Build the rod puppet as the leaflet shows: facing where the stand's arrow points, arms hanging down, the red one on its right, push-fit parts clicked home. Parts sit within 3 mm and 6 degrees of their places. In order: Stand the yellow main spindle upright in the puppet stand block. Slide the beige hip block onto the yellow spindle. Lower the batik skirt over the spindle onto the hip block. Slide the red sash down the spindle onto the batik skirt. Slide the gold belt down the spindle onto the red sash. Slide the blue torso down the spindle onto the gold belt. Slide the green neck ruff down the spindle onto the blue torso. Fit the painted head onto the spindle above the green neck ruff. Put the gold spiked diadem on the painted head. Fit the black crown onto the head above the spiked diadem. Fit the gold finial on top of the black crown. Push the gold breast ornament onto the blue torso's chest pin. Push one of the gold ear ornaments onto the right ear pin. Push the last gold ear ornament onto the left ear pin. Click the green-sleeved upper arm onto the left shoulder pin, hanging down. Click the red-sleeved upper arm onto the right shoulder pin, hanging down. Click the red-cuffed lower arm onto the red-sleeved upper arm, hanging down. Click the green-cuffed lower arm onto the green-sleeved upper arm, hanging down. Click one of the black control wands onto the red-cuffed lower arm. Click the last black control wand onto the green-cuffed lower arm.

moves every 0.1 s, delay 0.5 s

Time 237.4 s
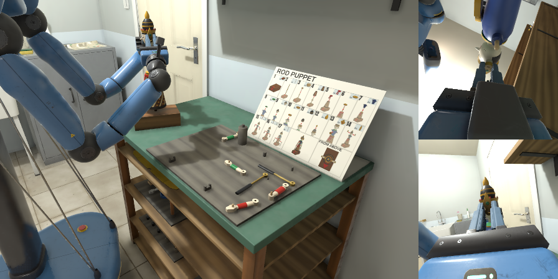C526 R446533533477453585596500527016e404603446 L439533557524453415596500527016e373597559

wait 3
R499500501500499500500
R499500503
R498499504
R498499504
R498499504
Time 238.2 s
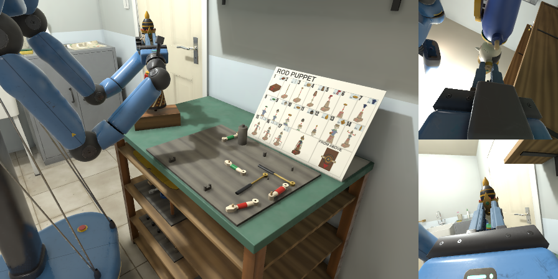C526 R446532535477453585596500527016e404603446 L439533557524453415596500527016e373597559

R499500504
R499500504 L500500499
R499500504
R499500503 L500500499
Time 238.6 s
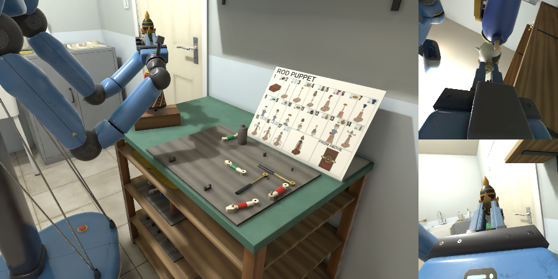C526 R445532536476453585596500528016e404602447 L439533557524453415596500527016e373597559

hold
hold
R500500501500500500500
hold
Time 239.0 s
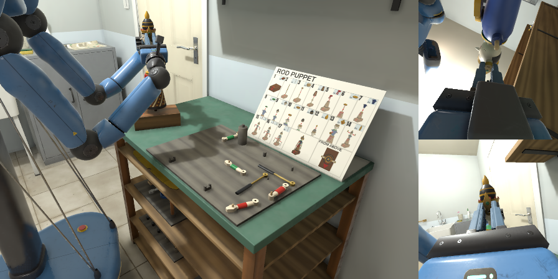C526 R445532538476453585596500528016e404602448 L440533557524453415596500527016e373597559

hold
R499500503 L500500497
R498500504 L501500495
R498500506 L502500493
R497500508 L502500492
R496500510 L502500490
R496500511 L503499488
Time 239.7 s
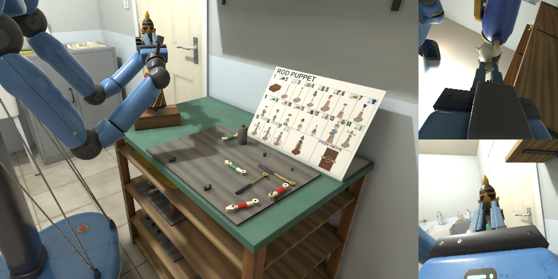C526 R445532538476453585596500527016e404602448 L439533557524453415596500527016e373597559

hold
hold
hold
R496500508 L502499490
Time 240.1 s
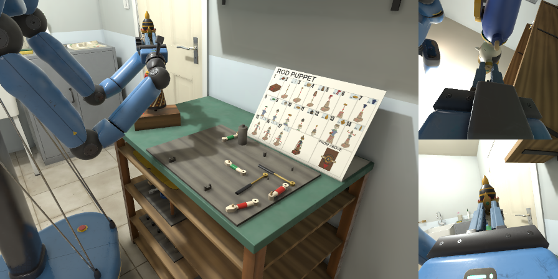C526 R445532539476452584596500527016e404602448 L439533557524452416596500528016e373597559

R497500506 L501499493
R498500504 L501499495
R499500501 L500499498
R499500499 L499500500
R500500497 L499500503
hold
